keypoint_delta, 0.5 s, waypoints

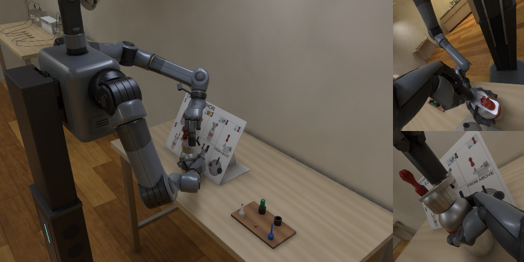R -49 919 1377, -53 30 80, 83 1 55, 65, tips 17 7 123, 27 87 124, 6 89 124, -17 91 121. L -28 756 1341, 0 100 -1, 20 1 98, 23, tips 17 -29 122, 26 -69 124, 6 -69 124, -13 -40 60. Base. Camera 1010, -1 49 87, 100 1 0

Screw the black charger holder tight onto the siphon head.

R500500500512500508487500492t502517499i499491500m501496499r500496500 L499501499518500467482501533t501485496i499509498m500507498r500499497 B500500500
